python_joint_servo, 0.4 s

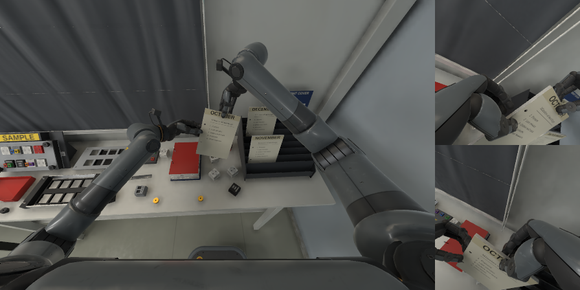R joints 57 31 -35 94 63 -97 60, 597 -24 351, -43 27 -86, 90 9 -42, 0, tips 17 37 123, 24 54 124, 6 53 123, -13 54 120. L joints 10 42 -21 120 60 -45 84, 565 76 293, 1 -96 -27, -92 -12 38, 17, tips 17 -30 123, 25 -64 124, 6 -63 124, -14 -63 121. Torso joints 722. Base. Head 0 50. Camera 127 0 722, 64 0 -77, 0 -100 0
right.servo_j([1.003, 0.544, -0.611, 1.648, 1.096, -1.701, 1.042])
right.gripper.move(0.000)
right.move_thumb(0.017, 0.037, 0.123)
right.move_index(0.024, 0.054, 0.124)
right.move_middle(0.006, 0.053, 0.123)
right.move_ring(-0.013, 0.054, 0.120)
left.servo_j([0.182, 0.733, -0.366, 2.099, 1.045, -0.792, 1.462])
left.gripper.move(0.017)
left.move_thumb(0.017, -0.030, 0.123)
left.move_index(0.025, -0.064, 0.124)
left.move_middle(0.006, -0.063, 0.124)
left.move_ring(-0.014, -0.063, 0.121)
torso.move(0.722)
base.move(0.000, 0.000, 0.000)
head.move(-0.002, 0.880)

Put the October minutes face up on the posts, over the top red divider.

right.servo_j([1.004, 0.543, -0.609, 1.648, 1.098, -1.702, 1.042])
right.move_thumb(0.021, 0.067, 0.109)
right.move_index(0.023, 0.036, 0.115)
right.move_middle(0.006, 0.044, 0.118)
right.move_ring(-0.013, 0.052, 0.119)
left.servo_j([0.185, 0.707, -0.392, 2.098, 0.996, -0.783, 1.481])
left.gripper.move(0.004)
left.move_thumb(0.017, -0.035, 0.123)
left.move_index(0.025, -0.057, 0.124)
left.move_middle(0.006, -0.055, 0.124)
left.move_ring(-0.014, -0.055, 0.121)
